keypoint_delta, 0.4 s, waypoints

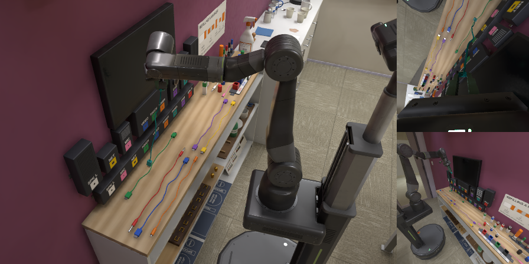R -136 671 997, -9 90 42, -98 0 -22, 19. Base. Camera 1113, 0 67 74, 100 0 0

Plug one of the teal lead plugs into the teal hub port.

R497500472498500494533500508 B500500500
